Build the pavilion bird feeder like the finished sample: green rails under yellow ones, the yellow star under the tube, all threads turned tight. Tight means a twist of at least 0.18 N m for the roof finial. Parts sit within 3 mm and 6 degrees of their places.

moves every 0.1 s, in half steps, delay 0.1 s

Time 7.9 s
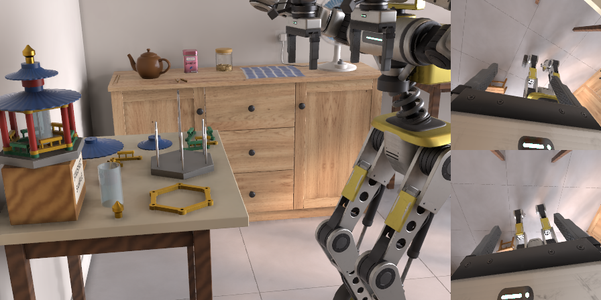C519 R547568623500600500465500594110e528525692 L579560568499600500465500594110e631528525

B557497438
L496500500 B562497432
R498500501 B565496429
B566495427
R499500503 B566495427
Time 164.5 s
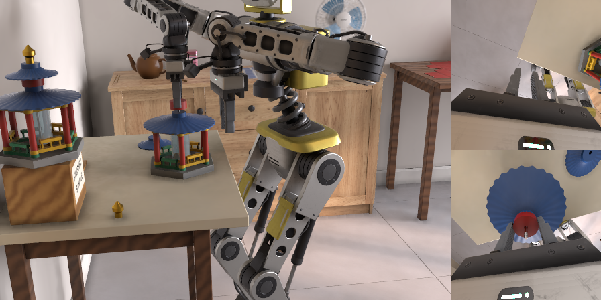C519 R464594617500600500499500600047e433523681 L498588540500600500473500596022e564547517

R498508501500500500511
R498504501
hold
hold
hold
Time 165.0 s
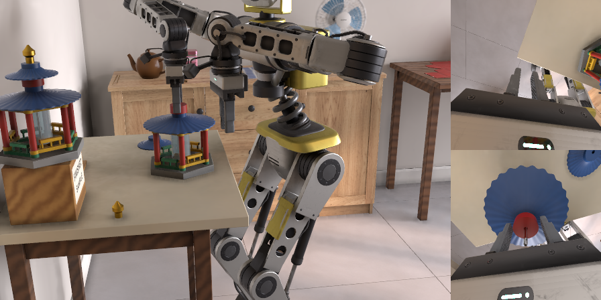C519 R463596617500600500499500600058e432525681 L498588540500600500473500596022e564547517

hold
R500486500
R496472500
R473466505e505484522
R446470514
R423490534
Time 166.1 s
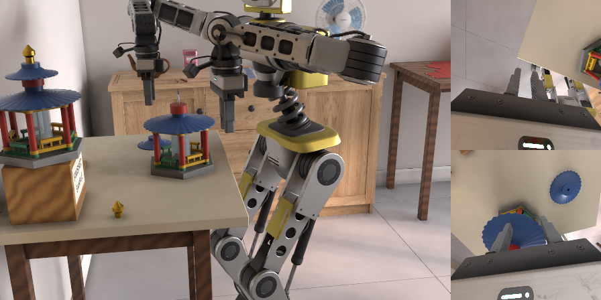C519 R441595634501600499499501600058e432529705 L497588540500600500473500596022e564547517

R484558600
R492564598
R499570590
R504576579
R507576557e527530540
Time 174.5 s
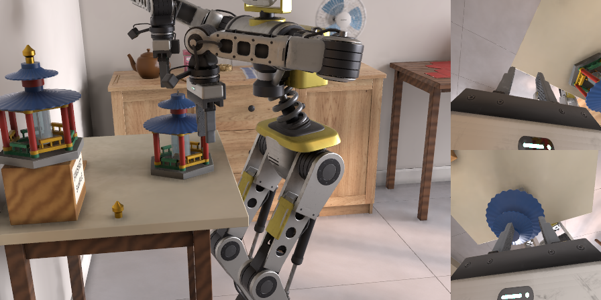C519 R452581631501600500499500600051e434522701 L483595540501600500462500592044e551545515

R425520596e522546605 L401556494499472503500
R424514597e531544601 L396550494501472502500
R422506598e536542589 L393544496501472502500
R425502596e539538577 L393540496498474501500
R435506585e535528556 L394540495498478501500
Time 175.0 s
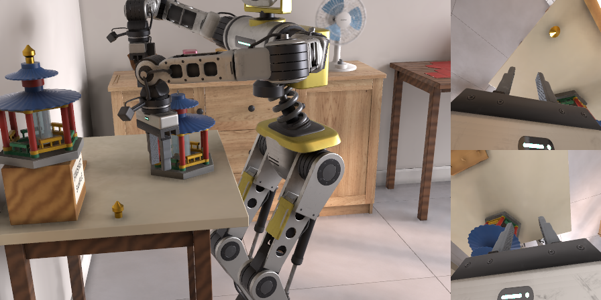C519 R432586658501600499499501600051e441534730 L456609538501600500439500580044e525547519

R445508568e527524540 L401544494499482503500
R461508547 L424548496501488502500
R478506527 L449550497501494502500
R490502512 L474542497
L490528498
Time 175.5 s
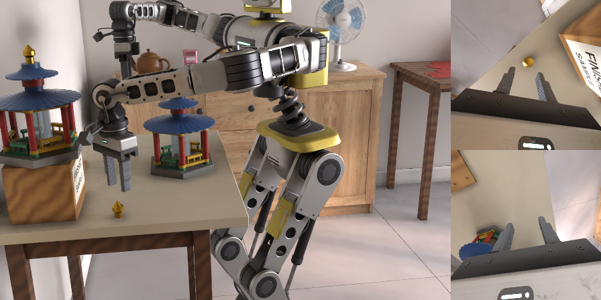C519 R419588674501600500498500600051e447540740 L434622537501600501429500570044e504554530

R500500500 L497514499
hold
L500500500
hold
L500500500
L500510500
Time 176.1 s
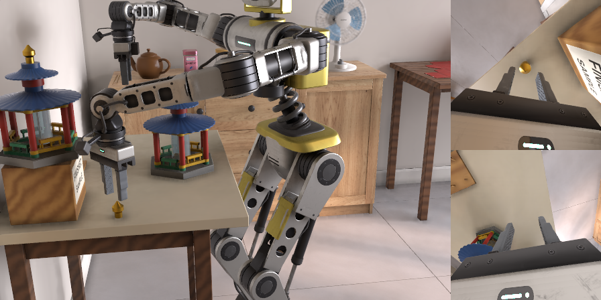C519 R419588675501600500499500600051e447540740 L432626537500600500429500570044e503556531

L502522499
L503534501
L503538501498500501500
L502532499
L500522500
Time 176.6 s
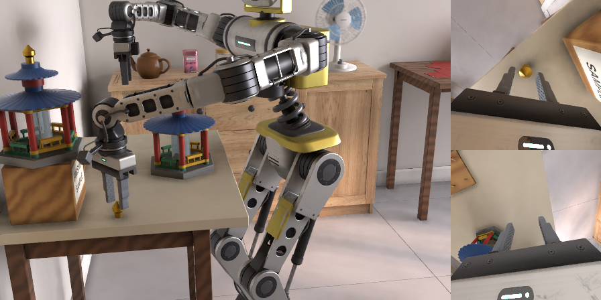C519 R419588675501600500499500600051e447540740 L433632537500600500429500570044e502559531

L500512500
L500506500500500500472
L500502500
hold
hold
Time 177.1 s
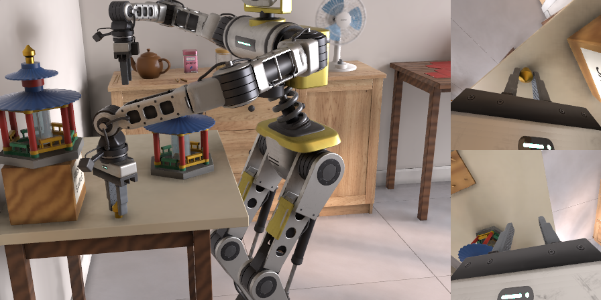C519 R419588674500600500499500600051e447540740 L433635537500600500429500570026e502561532

L498498501
L498486501
L502470504
L510446520500498500500e508464489
L515426539500494500500
L525420562500490500500
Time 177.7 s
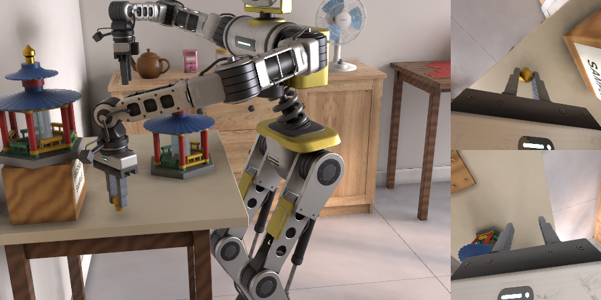C519 R419588674501600500499500600051e447540740 L433629539500600500428500570025e503557531

L532426580502486499500
L535434587501484497500
L535438592501482497500
L537440595502480499500e494460510
L537440595502478499500
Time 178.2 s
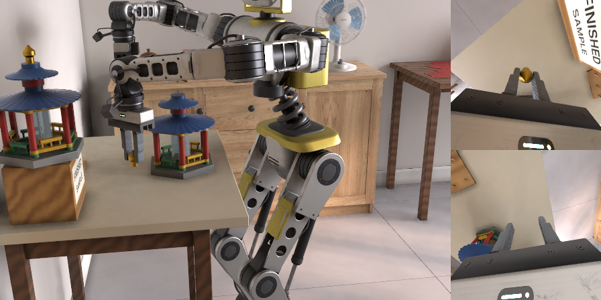C519 R419588675501600500499500600051e447540740 L442610560500600499420500560025e506547529

L537442595500478500500
L536442596500478500500
L537440595502480499500
L536438594502480499500
L535438592502480499500
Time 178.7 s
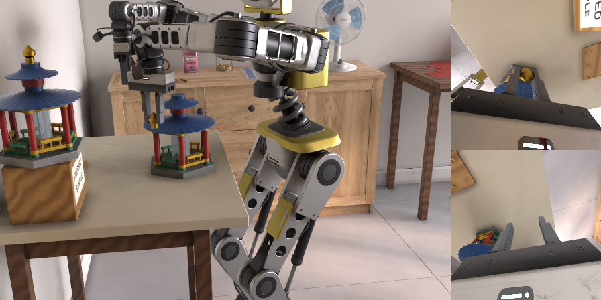C519 R419588675501600500499500600051e447541740 L452593586500600500410500543025e502536534

L535436592500480500500
L535436586500482500500e478446549
L532440580502486499500
L525454568502490499500
L520472553
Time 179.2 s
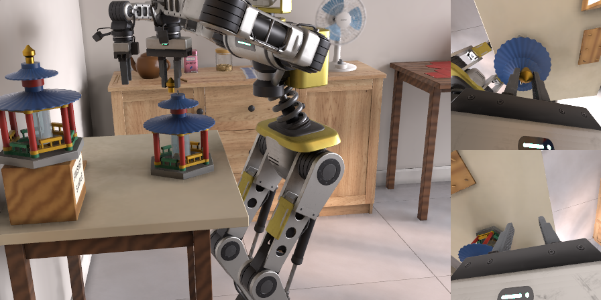C519 R419588674500600500499500600051e447540740 L461576610499600500404500527025e496523546

L511496530
L504514512
L501514502
hold
hold
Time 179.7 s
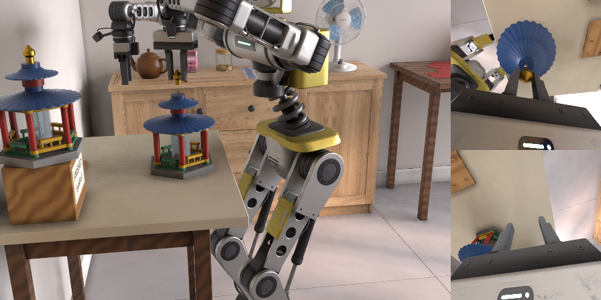C519 R419588674501600500499500600051e447540740 L464575617500600500403500525025e493521551

hold
L499502498
L497506499
L497510499
L497512499
L500512500
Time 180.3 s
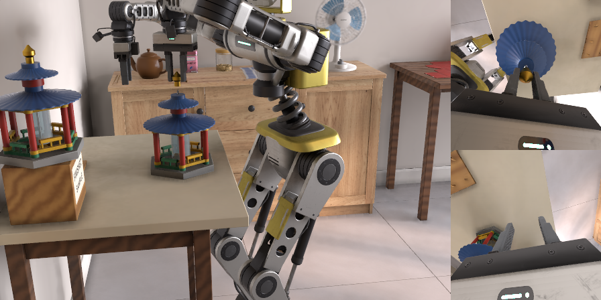C519 R419588675500600500499500600051e447540740 L464576617500600500403500525025e493522551

L500510500
L500510500
L500512500
L500512500
L500512500
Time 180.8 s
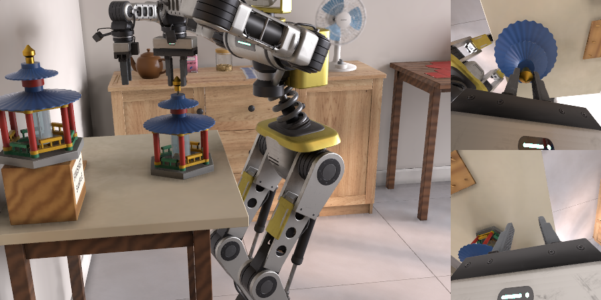C519 R419588675500600500499500600051e447540740 L464579617500600500403500525025e492523551

L500512500
L500512500
L500500500
hold
hold
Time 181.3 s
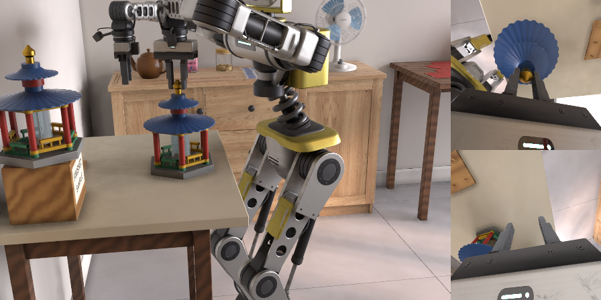C519 R419588675500600500499500600051e447540740 L464581617500600500403500525025e492524551

hold
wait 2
L498500501500526500500
L498500501500556500500
L498500501500580500500
L498500501500596500500
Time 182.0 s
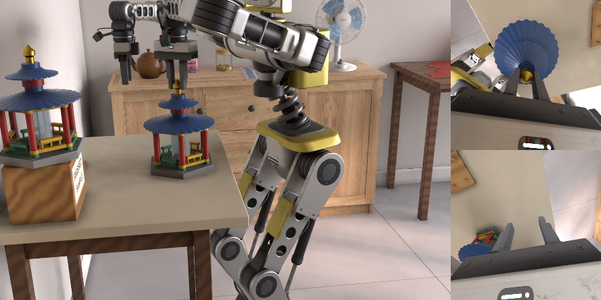C519 R419588674500600500499500600051e447540740 L464581617500600500414500550025e491526551

L498500501500606500500
L498500501500608500500e493520499
L498500501500606500500
L498500501500606500500
L498500501500608500500
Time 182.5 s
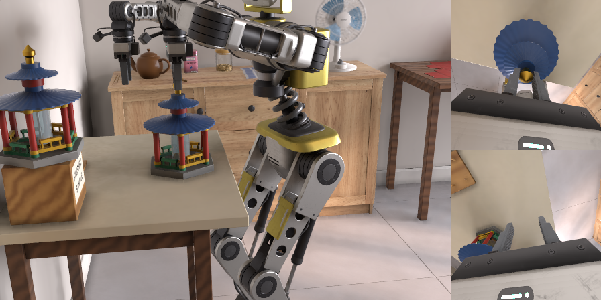C519 R419588674500600500499500600051e447540740 L464581617500600500493500600025e489532550

L498500501500608500500
L498500501500606500500e496514500
L498500501500606500500
L498500501500606500500
L498500501500606500500
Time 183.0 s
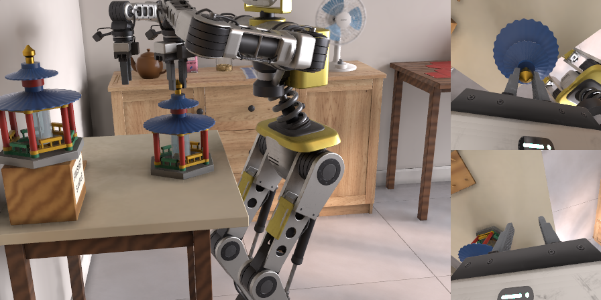C519 R419588674500600500499500600051e447540740 L464581617500600500580500560025e488537550

L498500501500608500500e500500500
L498500501500608500500e504488498
L498500501500606500500
L498500501500606500500
L498500501500606500500e502494499
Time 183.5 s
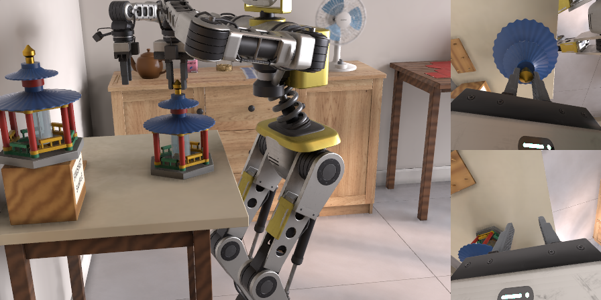C519 R419588674500600500499500600051e447540740 L464581617500600500594500466025e487539550

L498500501500606500500e504488498
L498500501500606500500
L498500501500606500500e496510502
L498500501500606500500e504488498
L498500501500606500500
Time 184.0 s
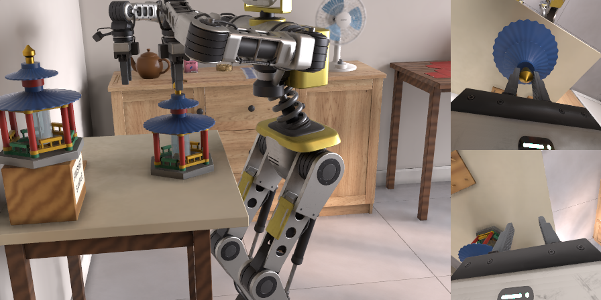C519 R419588674500600500499500600051e447540740 L464581617500600500523500403025e487540550

L498500501500606500500
L498500501500604500500e496512502
L498500501500590500500
L498500501500570500500
L498500501500550500500
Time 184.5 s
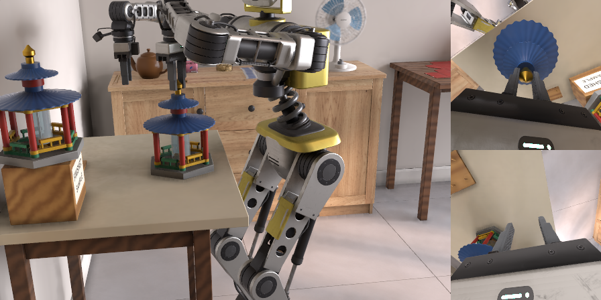C519 R419588675500600500499500600051e447540740 L464581617500600500438500422025e487541550

L498500501500534500500
L498500501500516500500
hold
L498500501500500500500
hold
L498500501500500500510
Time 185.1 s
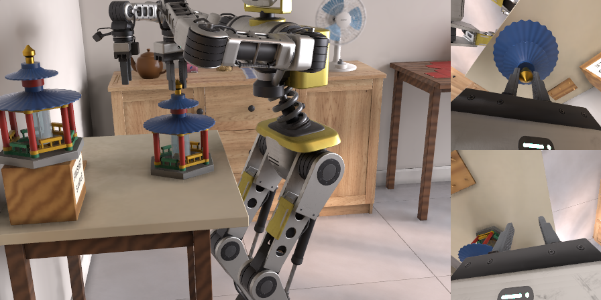C519 R419588674500600500499500600051e447540740 L464581617500600500423500437025e486543551

hold
hold
hold
L502500499500492500500
L500500500500464500500
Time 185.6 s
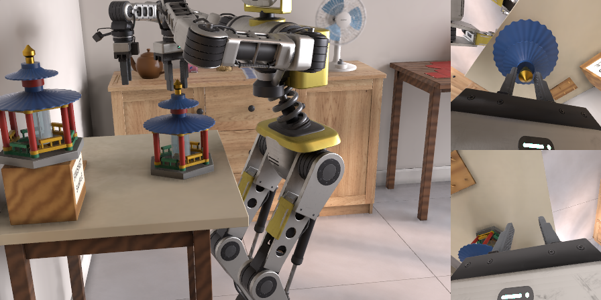C519 R419588674500600500499500600051e447540740 L464581617500600500423500436035e486543551

L500500500500430500500e511462495
L500500500500408500500
L500498500500398500500e510466497
L500500500500394500500
L500500500500392500500
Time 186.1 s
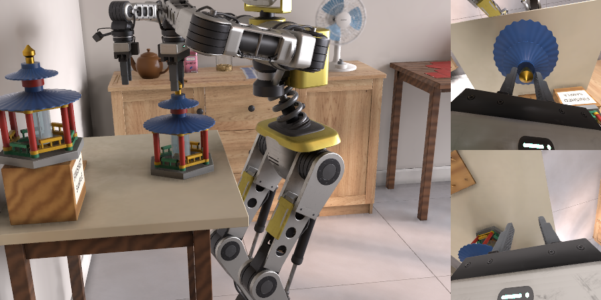C519 R419588674500600500499500600051e447540740 L463581617500600500486500401035e488536550

L502500499500392500500e509476500
L500500500500392500500
L500500500500392500500
L500500500500392500500e508474503
L500500500500392500500e507480501
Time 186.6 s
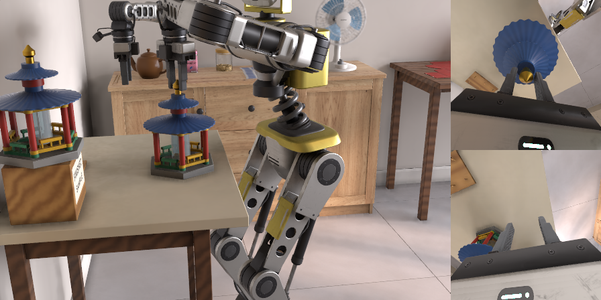C519 R419588675501600500499500600051e447540740 L464581617500600500577500436035e490530550

L500500500500392500500
L500500500500392500500
L500500500500392500500
L500500500500392500500e511472504
L500500500500392500500
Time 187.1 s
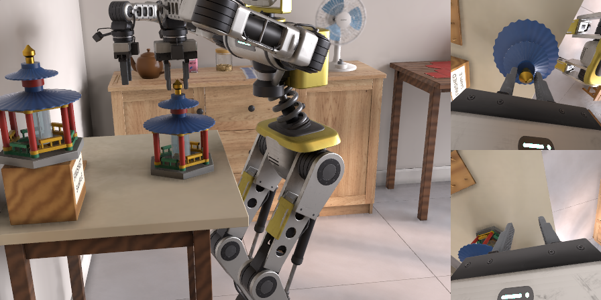C519 R419588675501600500499500600051e447540740 L464581617500600500595500531035e492525551

L500498500500392500500
L500500500500394500500e513470509
L500500500500394500500
L500500500500392500500
L500500500500392500500e515466512
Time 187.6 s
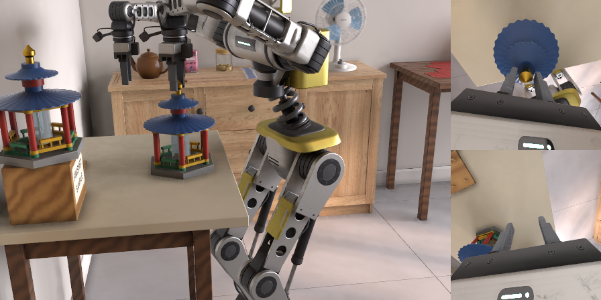C519 R419588675501600500499500600051e447540740 L464581617500600500525500597035e495517553

L500500500500392500500
L500498500500392500500
L500500500500396500500e517468516
L500500500500410500500
L500500500500430500500
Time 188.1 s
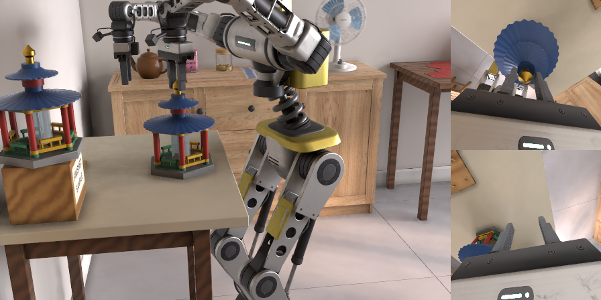C519 R419588674501600500499500600051e447540740 L464581617500600500433500575035e499508557

L500500500500454500500
L500500500500476500500
L500500500500490500500
L500500500
hold
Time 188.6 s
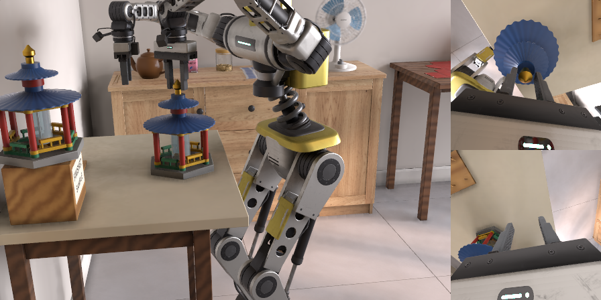C519 R419588675501600500499500600051e447540740 L464581617500600500414501551035e501505559

L500500500500500500480
hold
hold
hold
L498500501501506502500
L498500501501528502500e498504496
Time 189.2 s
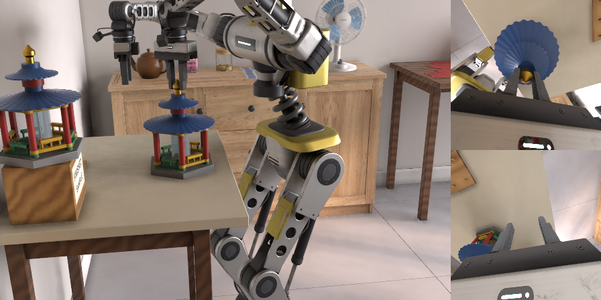C519 R419588674500600500499500600051e447540740 L464581617501600500414501551025e501505559

L498500501501556502500
L498500501501582502500
L498500501500600500500e486530480
L498500501502608499500
L498500501502610499500
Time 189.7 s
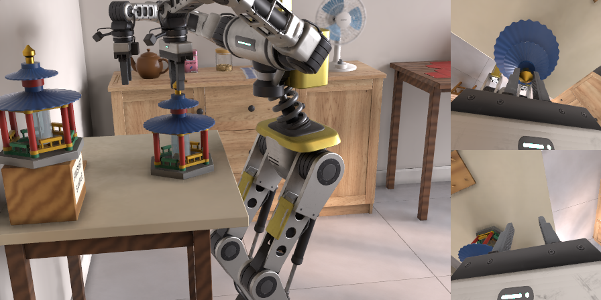C519 R419588674500600500499500600051e447540740 L464581617500600499456501590025e498510556

L498500501500610500500e486532485
L498500501501612502500
L498500501502612499500e487530488
L498500501502610499500
L498500501500610500500
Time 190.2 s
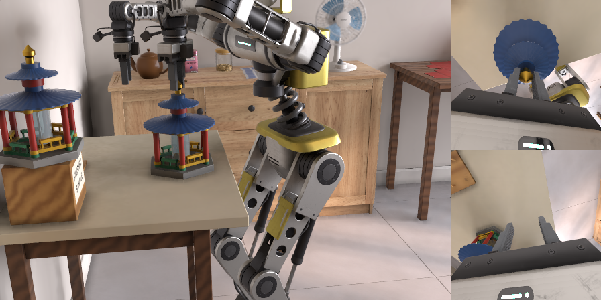C519 R419588674500600500499500600051e447540740 L464581617500600500555500584025e494519552

L498500501500610500500e489528492
L498500501502610499500
L498500501502610499500e492526493
L498500501500612500500
L498500501500612500500
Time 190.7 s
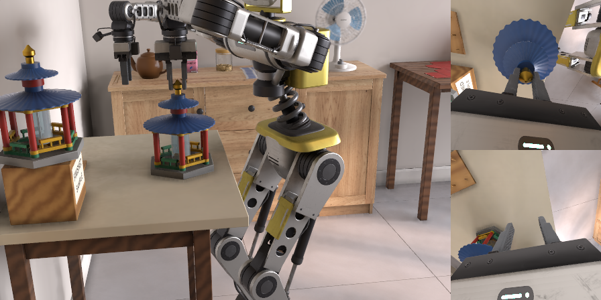C519 R419588674500600500499500600051e447540740 L464581617500600500600500497025e491527551

L498500501500610500500e492524497
L498500501500610500500
L498500501500610500500
L498500501500610500500e495520498
L498500501500612500500
